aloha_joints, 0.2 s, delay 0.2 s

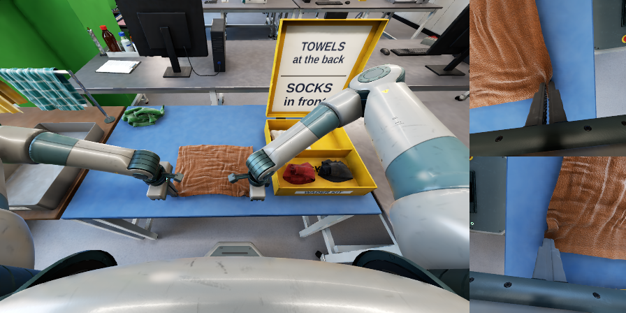R joints 89 19 -125 131 -120 67 30, 386 -75 16, 7 0 -100, 100 0 7, 0. L joints 83 54 -121 137 -125 69 2, 390 262 15, 7 0 -100, -100 0 -7, 5. Torso joints 741. Base. Head 0 54. Camera 127 1 656, 58 0 -81, 0 -100 0
[1.457, 0.947, -2.113, 2.395, -2.189, 1.208, 0.028, 0.04, 1.554, 0.329, -2.184, 2.295, -2.093, 1.166, 0.528, 0.00, 0.741, 0.000, 0.000, 0.000, 0.000, 0.949]

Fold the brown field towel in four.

[1.455, 0.947, -2.115, 2.392, -2.185, 1.206, 0.024, 0.03, 1.562, 0.331, -2.178, 2.301, -2.081, 1.169, 0.527, 0.01, 0.741, 0.000, 0.000, 0.000, 0.001, 0.949]
